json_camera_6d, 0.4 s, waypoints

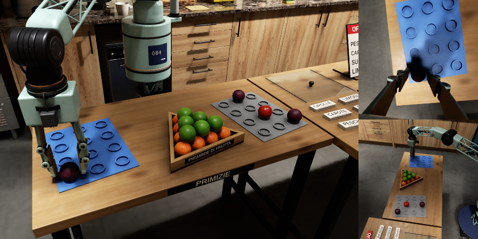R -313 129 797, -2 84 54, 98 -9 17, 67. Base. Camera 591, 2 -85 -53
{"arm": {"position": [-0.313, 0.129, 0.797], "rotation": [-0.196, -0.528, 0.826, 0.981, -0.092, 0.174], "gripper": 0.067}, "base": [0.000, 0.000, 0.000]}

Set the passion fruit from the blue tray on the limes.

{"arm": {"position": [-0.313, 0.137, 0.801], "rotation": [-0.196, -0.521, 0.831, 0.981, -0.093, 0.173], "gripper": 0.049}, "base": [0.000, 0.000, 0.000]}
